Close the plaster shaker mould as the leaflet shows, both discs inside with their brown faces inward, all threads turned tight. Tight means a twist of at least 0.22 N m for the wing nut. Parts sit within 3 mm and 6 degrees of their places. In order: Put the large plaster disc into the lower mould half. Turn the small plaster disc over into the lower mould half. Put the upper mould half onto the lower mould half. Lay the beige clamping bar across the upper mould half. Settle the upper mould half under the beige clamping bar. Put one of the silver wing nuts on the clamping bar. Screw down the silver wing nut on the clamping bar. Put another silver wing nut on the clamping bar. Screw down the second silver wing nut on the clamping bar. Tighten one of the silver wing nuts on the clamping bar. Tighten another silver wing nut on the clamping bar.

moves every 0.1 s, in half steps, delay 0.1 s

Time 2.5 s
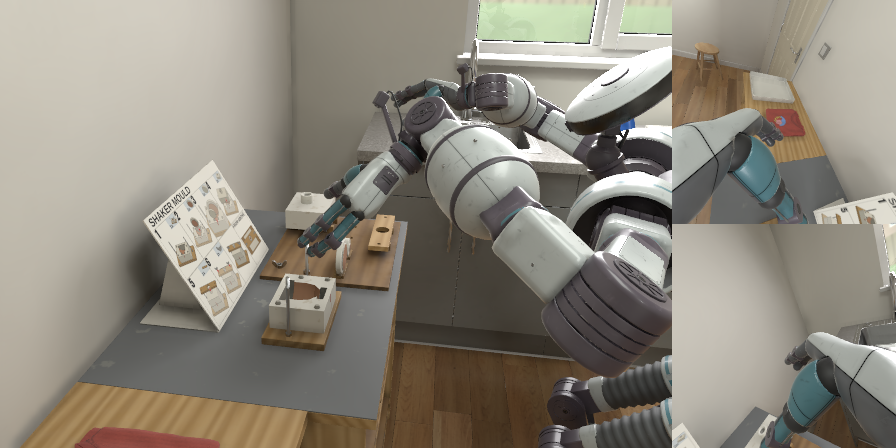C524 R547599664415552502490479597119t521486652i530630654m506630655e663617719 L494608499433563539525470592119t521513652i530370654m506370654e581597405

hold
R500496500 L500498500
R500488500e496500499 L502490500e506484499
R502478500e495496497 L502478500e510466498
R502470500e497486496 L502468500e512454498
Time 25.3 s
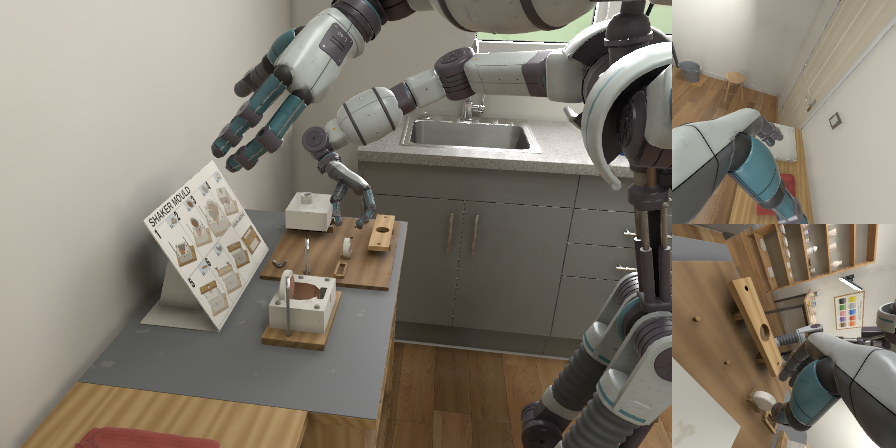C524 R512672640489574433599500484038t521529653i530587654m505587654e587576678 L471546430425563520501471596119t521514652i530370654m506370654e596498372

R499516492t500503500i500497500m500497500
R497530482t500504500i500496500m500495500
R498538476502502498500t500504500i500496500
R496536478t500504500i500496500m500495500
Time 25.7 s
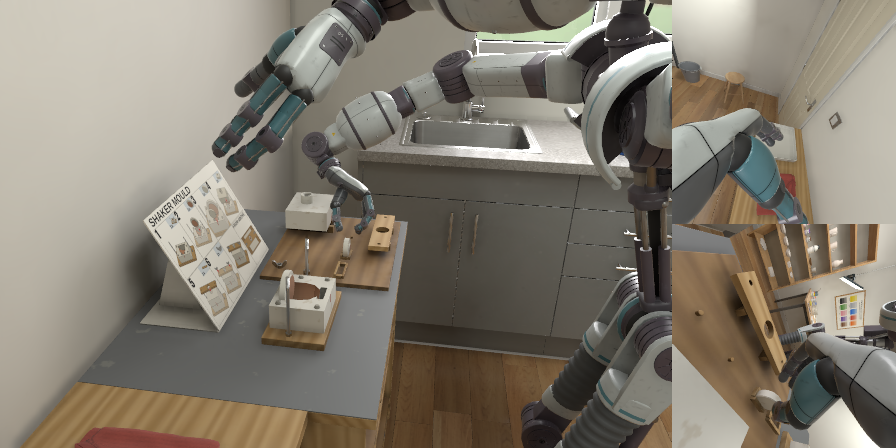C524 R512676637490574433599500484032t521532653i530584654m505583654e586578677 L471546431425563520501471596119t521514652i530370654m506370654e596498372

R495534482i500496500m500495500
R497530486t500503500i500496500m500495500
R501518490t500503500i500496500m500495500
R500506496t500503500i500496500m500495500
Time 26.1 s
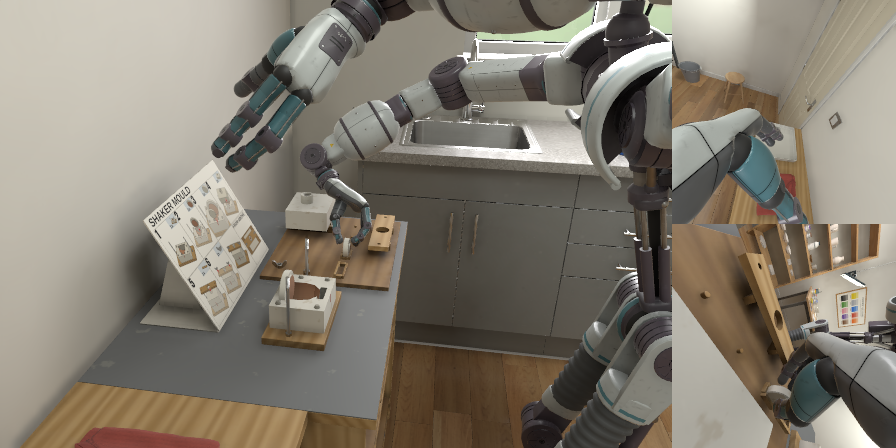C524 R511683634490574434599499483023t522535653i530579654m506577654e584582675 L471546430425563520501471596119t521514652i530370654m506370654e596498372

Rt500504500i500496500m500495500
Rt500504500i500496500m500495500
Rt500504500i500496500m500495500
Rt500501500i500495500m501500500
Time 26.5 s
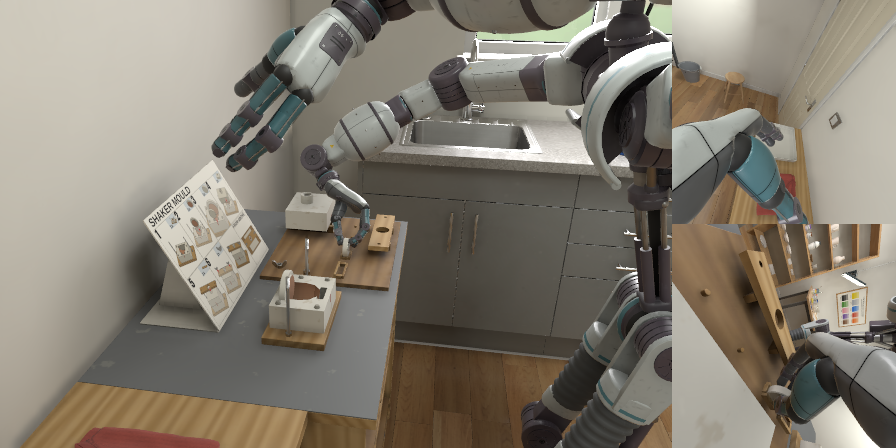C524 R511684633489574434599499483013t522539653i530574654m505572655e583582675 L471546430425563520501471596119t521514652i530370654m506370654e596498372

Rt500499500i500495500m500501500
Rt500502500i500499500m500498500
Rt501509498i500497499m500495499
Rt501517495i500493496m500494497
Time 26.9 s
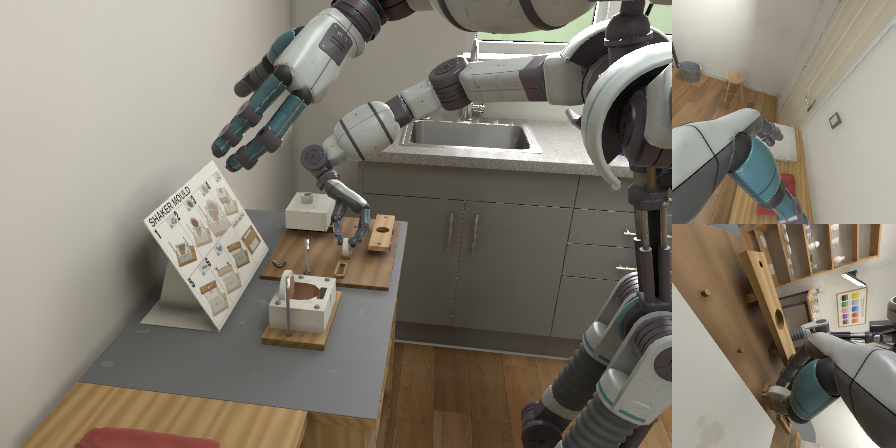C524 R511684633489575434599499483012t522539653i530571655m506571655e584582675 L471546431425563520501471596119t521514652i530370654m506370654e596498372

Rt502520493i500489495m501493496
Rt501518494
R500496500
R500476500m500492497e504480506
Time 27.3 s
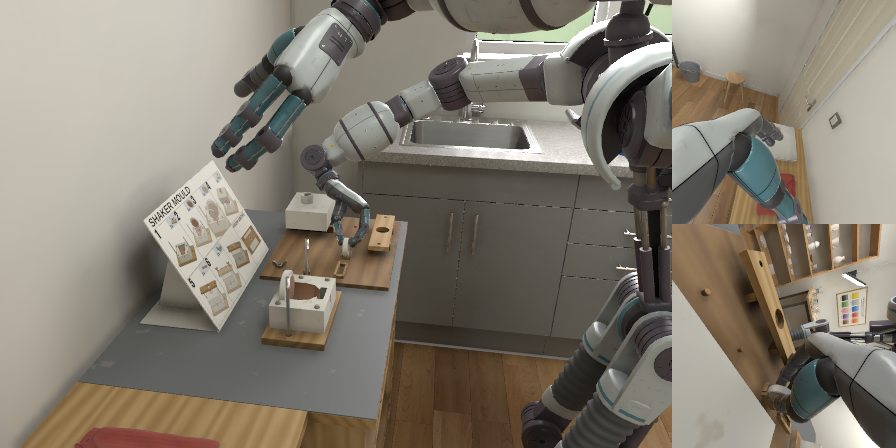C524 R511684633489574434599499483009t522542653i530571654m506571654e583582675 L471546430425563520501471596119t521514652i530370654m506370654e596498372

R498454496500498502500i499489496
R495434482505486510500
R495430465511476519500
R490436449514466525500
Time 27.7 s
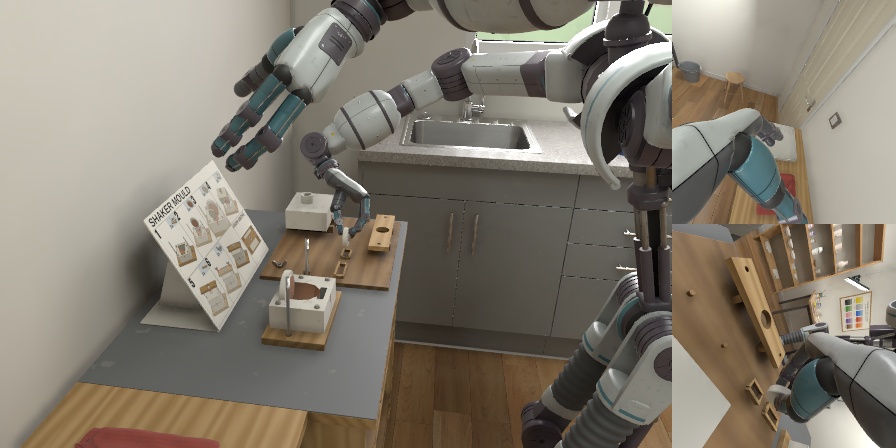C524 R510673631490576435599505490009t522542653i530571654m506570655e585576677 L471546431425563520501471596119t521514652i530370654m506370654e596498372

R491450441516460529500
R489460439516458529500e486456497
R489466441516458527500e481458490
R488474443518456527500e477466486
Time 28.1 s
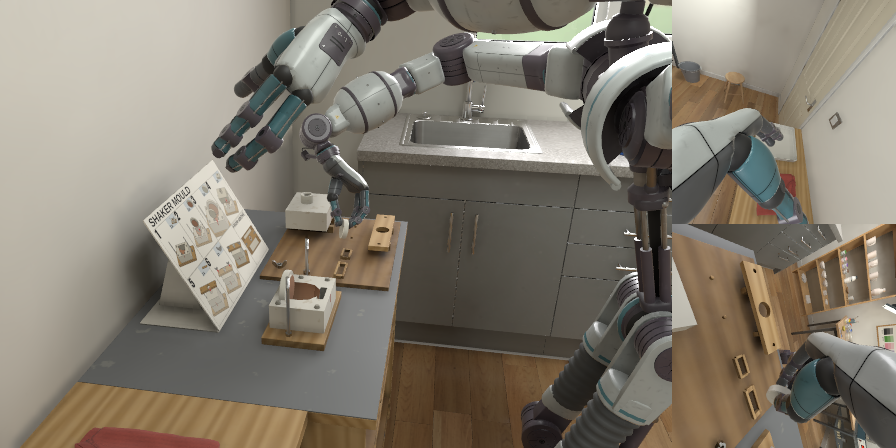C524 R508663619491581442594526521009t522542653i530571654m506570655e585566678 L471546430425563520501471596119t521514652i530370654m506370654e596498372

R488476443518456527500e475468484
R490482443518456525500
R490484447518454523500
R490490447518454523500
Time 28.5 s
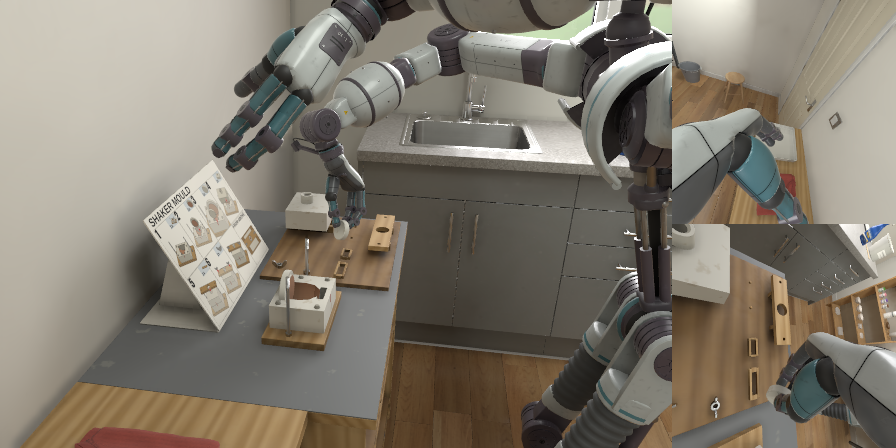C524 R506658607492586450574538555009t522542653i530571654m506570655e579559675 L471546431425563520501471596119t521514652i530370654m506370654e596498373

R490492449518454522500
R490494451518452522500
R490496451519452520500e462476469
R492498451519452518500e459476465
